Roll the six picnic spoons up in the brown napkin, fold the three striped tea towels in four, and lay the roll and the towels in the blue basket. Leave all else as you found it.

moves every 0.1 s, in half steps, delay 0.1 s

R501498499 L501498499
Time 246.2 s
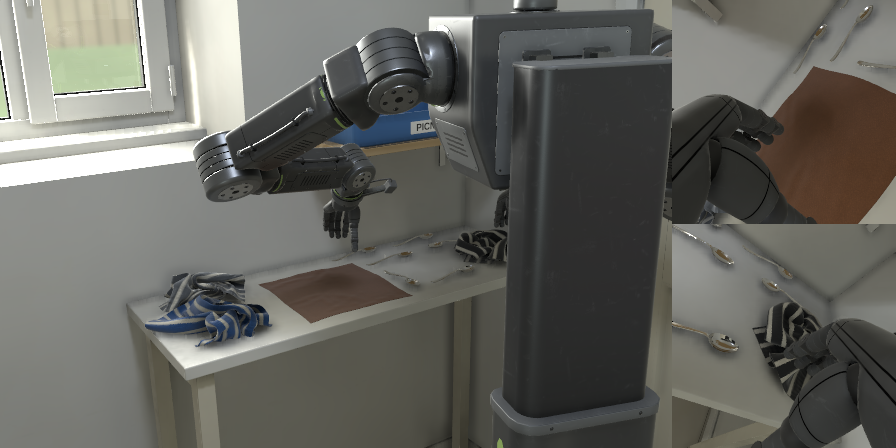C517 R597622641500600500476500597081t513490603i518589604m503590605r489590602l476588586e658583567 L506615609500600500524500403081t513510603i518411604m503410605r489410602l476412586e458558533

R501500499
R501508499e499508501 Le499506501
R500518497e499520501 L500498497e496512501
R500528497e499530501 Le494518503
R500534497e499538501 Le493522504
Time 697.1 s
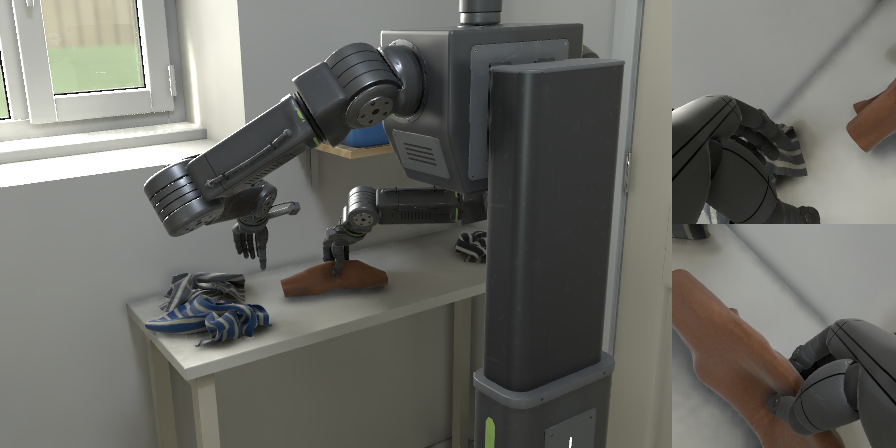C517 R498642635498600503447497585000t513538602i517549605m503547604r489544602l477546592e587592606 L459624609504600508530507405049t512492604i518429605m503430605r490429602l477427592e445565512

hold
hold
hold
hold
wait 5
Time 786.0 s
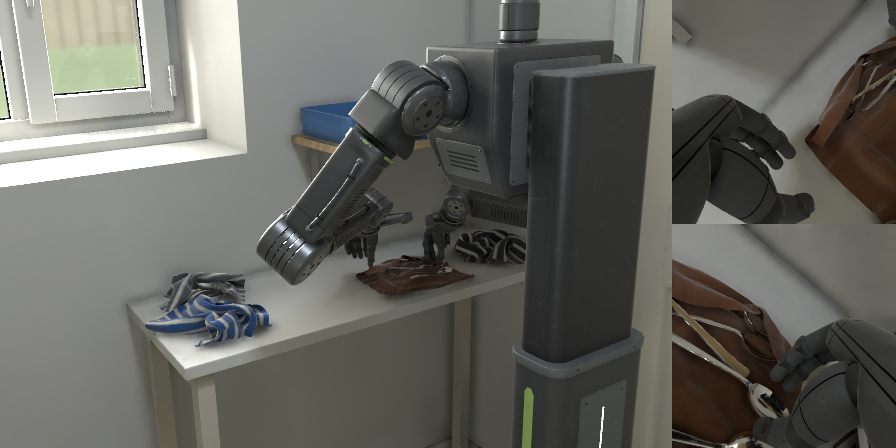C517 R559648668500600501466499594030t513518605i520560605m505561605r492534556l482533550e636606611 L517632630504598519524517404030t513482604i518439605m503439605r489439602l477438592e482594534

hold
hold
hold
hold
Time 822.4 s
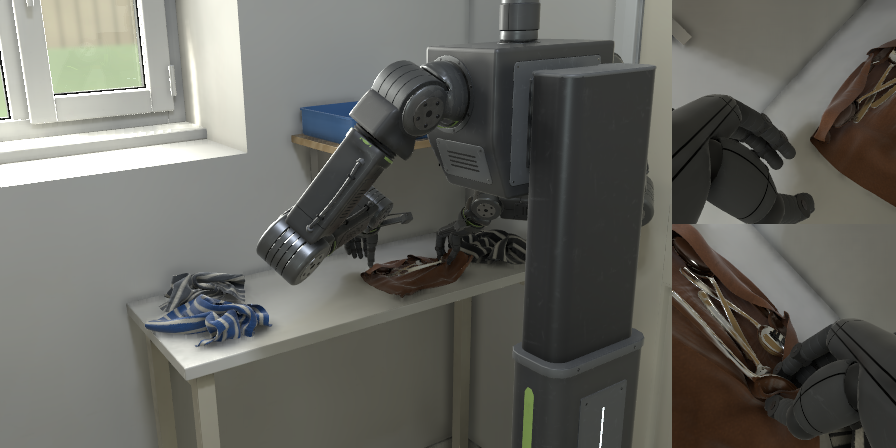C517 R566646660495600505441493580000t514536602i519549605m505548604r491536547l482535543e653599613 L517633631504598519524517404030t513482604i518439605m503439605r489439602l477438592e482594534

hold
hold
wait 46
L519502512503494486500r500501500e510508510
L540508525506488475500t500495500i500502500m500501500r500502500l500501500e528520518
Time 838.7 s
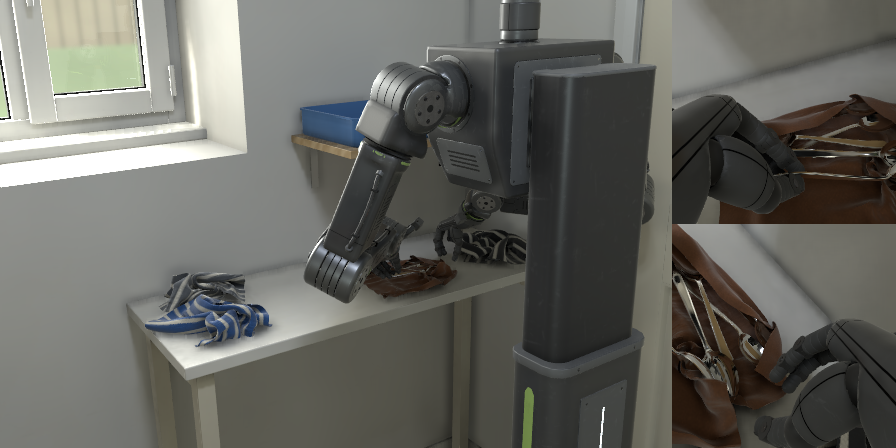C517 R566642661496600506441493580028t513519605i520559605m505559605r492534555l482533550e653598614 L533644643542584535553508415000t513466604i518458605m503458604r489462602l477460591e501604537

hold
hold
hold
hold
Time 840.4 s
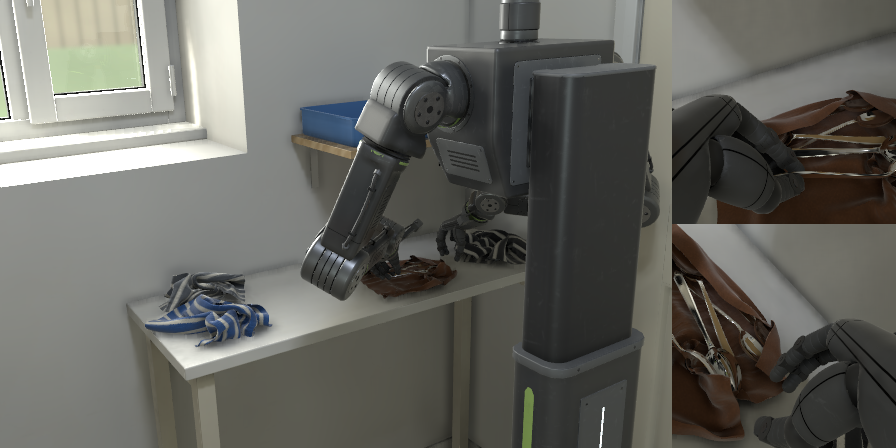C517 R568642658494599510443489581029t513519605i520560605m505560605r492534555l482533550e655598610 L533646644542585532548509413000t513466603i518458605m503458604r489462602l477460591e499604540

R515490469514506506500e521498464 L494510511494516508500
R515490469514506506500 L494510511494516508500
R514490471513506505500 L495510510496516507500t505491497m501503498
R510492479508504503500 L497506506497512506500
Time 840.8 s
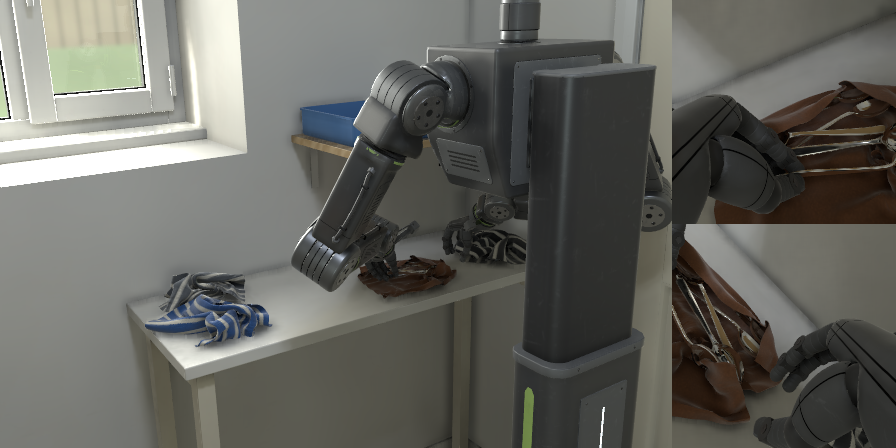C517 R570640654491598518446480582030t513518605i520560605m505560605r492534555l482533550e659598604 L532648646540588525539508408000t513466603i518458605m503457604r489462602l477460591e495601545

Lt501490496i499508497m500501499
R502498496503502500500
hold
hold
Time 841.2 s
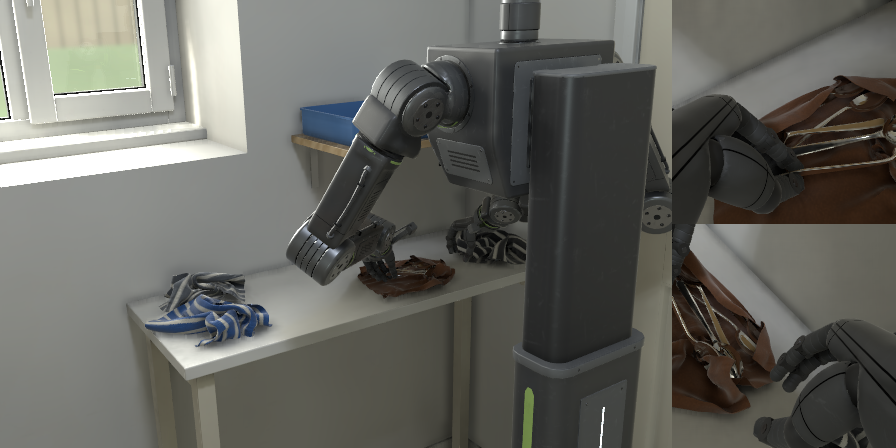C517 R572639651490597522448476582030t513518605i520560605m505560605r492534555l482533550e660598600 L532649647539589521534507406000t513466603i518457606m504456605r489462602l477460591e493600547

hold
hold
R500498497
Lt501493497i499507497m500501499r500499500l499498501
Lt501501500i500499499m500496500r500493500l498492501
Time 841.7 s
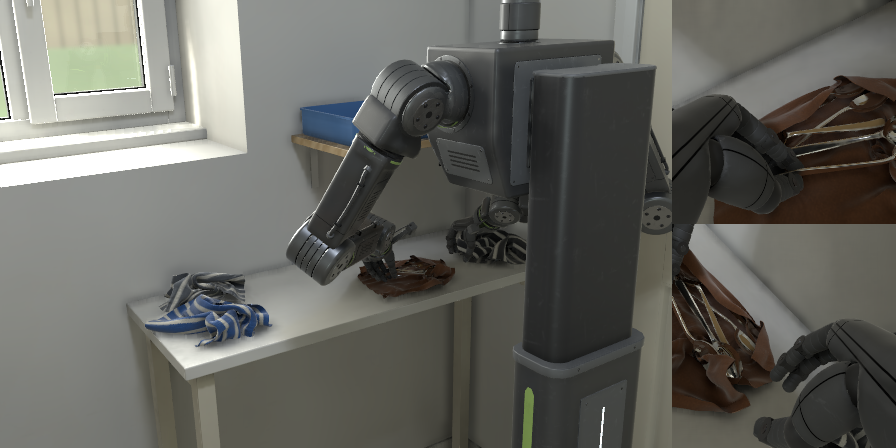C517 R572639651490597523449476582030t513518605i520560605m505560605r492534555l482533550e660598599 L532649647539589521534507406000t513465603i518456606m503456605r489462602l477460591e493600547

L500498497499500501500t500509501i500493499m500490500r499485500l499484501
Lt500512501i500487500m500489500r499484500l500484500
Lt500511501i500488500r501489500l501490500
Lr501494500l501495499
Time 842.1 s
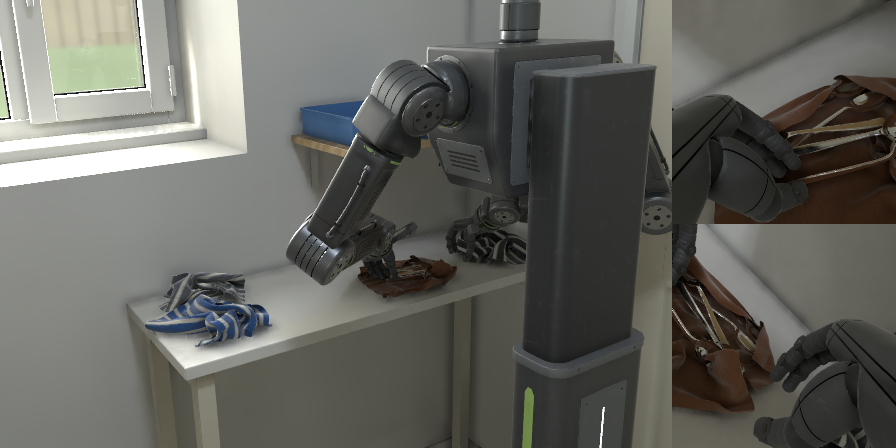C517 R572639651490597523449476582030t513518605i520560605m505560605r492534555l482533550e660598599 L532648647539590521534507406015t512475604i518448605m503446605r488447602l476444592e493599547

Lt500502500i500498500
hold
hold
hold
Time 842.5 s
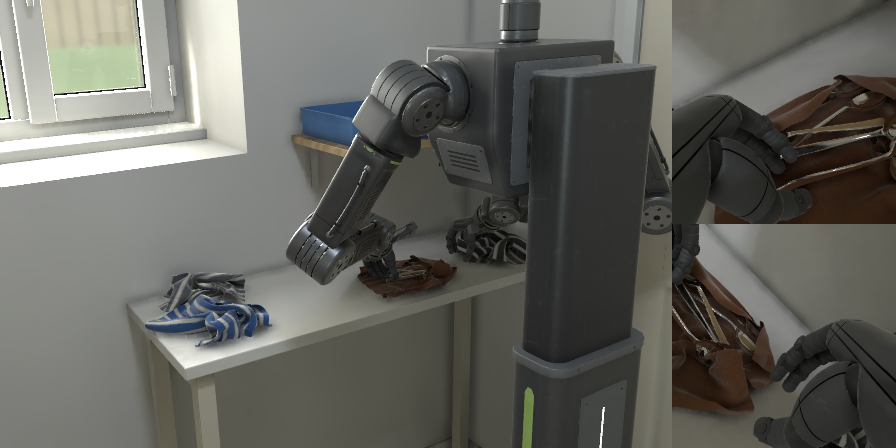C517 R572639651490597523449476582030t513518605i520560605m505560605r492534555l482533550e660598599 L532648647539590521534507406022t512478604i518443605m503444605r489443602l477442592e493599547

hold
hold
hold
L504492502500492503500i500499500m500499500r500499500l500499500
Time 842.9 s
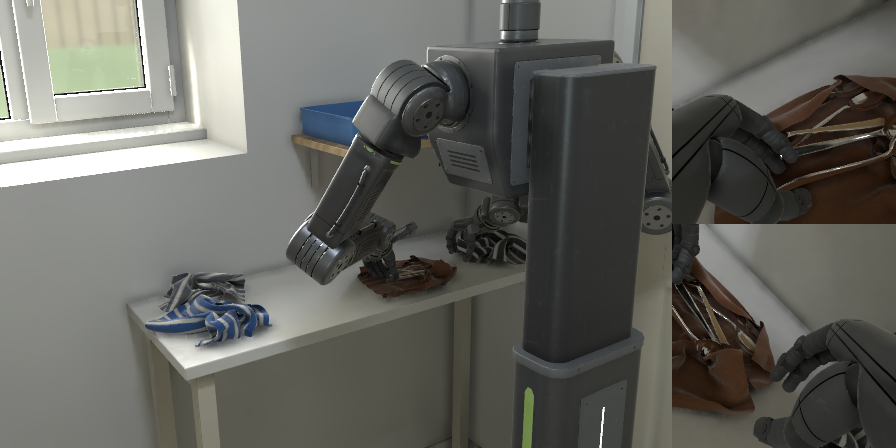C517 R572639651490597523449476582030t513518605i520560605m505560605r492534555l482533550e660598599 L532648647539590521534507406022t512478604i518444605m503444605r489443602l477441592e493599547

L507484504498484507500t500501500e521510505
L511478506497478508500
L510478505495476510500
L507484502
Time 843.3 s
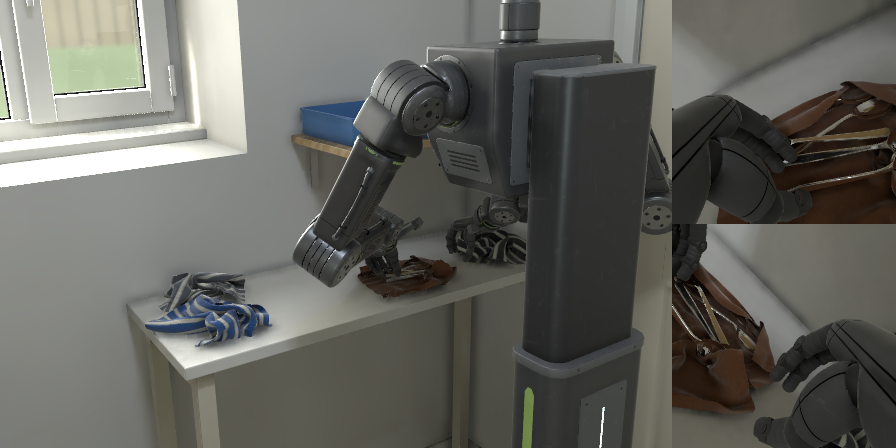C517 R572639651490597523449476582030t513518605i520560605m505560605r492534555l482533550e660598599 L533646648534591523542507410023t512479604i518443605m503443605r489442602l477441592e496601548

hold
hold
hold
R493510501497500500500 L510504507497496506500
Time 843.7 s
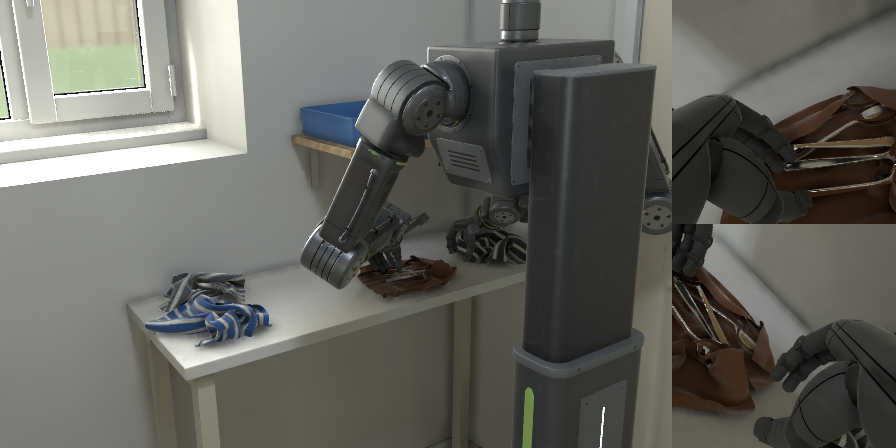C517 R572639651490597523449476582030t513518605i520560605m505560605r492534555l482533550e660598599 L533645648530592523547507412024t512479604i518443605m503443605r489442602l477441592e499602548

R487522504496500498500 L518510516491490511500r500501500l500501500
R483530505496500498500 L523512522487488515500t501495500i500503500m500501500
R483530508496500498500 L523512522487488515500t500499500i500501500
R487522504 L517506515490492510500t501494499i500503499m500502500
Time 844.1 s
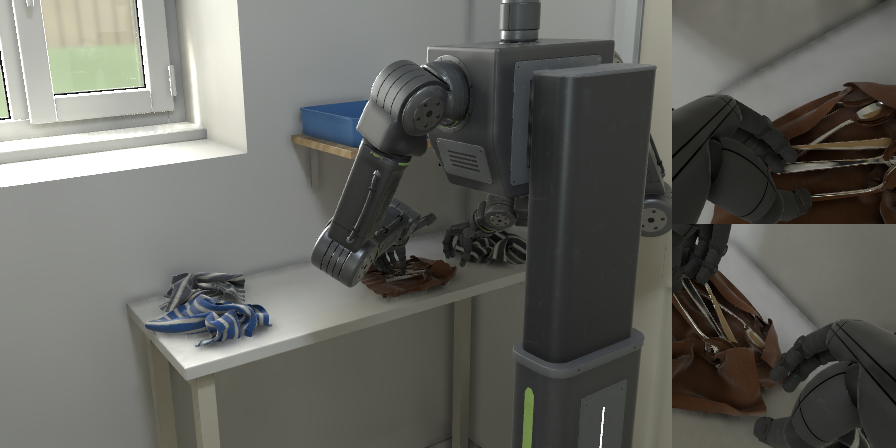C517 R569643652491597521448478583030t513518605i520560605m505560605r492534555l482533550e658600600 L536646651524595520551505414021t513477604i518444605m503443605r489443602l476441592e503603552

Lt500502500i500499500m500500501
L503500500499498501500m500499500
Lm500499500
hold
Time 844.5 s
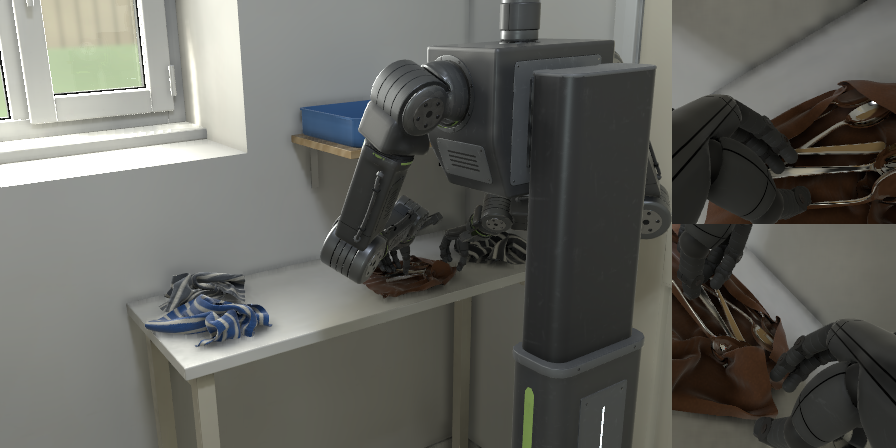C517 R568645653491598519448479583030t513518605i520560605m505560605r492534555l482533550e656601600 L537647653520596517553504415021t513477604i518444605m503443605r489443602l476441592e507603557

hold
L500500497
L500504497
R500498497 L500506497
L499506499
L499506499
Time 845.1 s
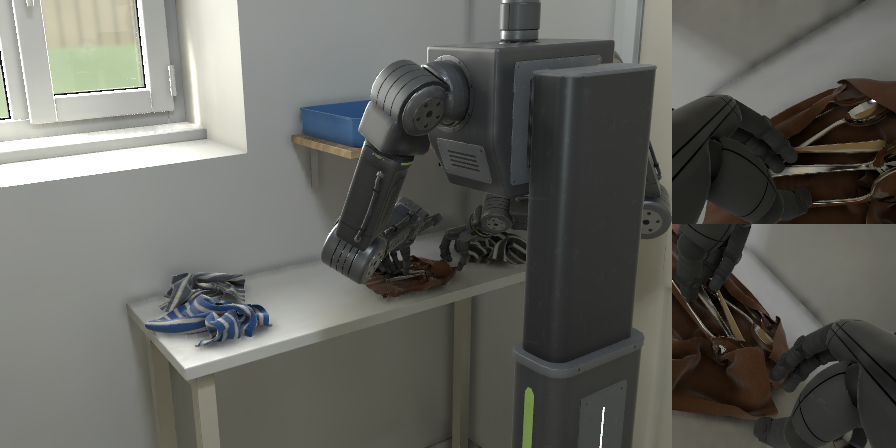C517 R568645653491598519448479583030t513518605i520560605m505560605r492534555l482533550e656601600 L537648653520596517553504415022t513478604i518443605m503443605r489443602l476441592e508603556

L499508499
L500498497t499500501
hold
hold
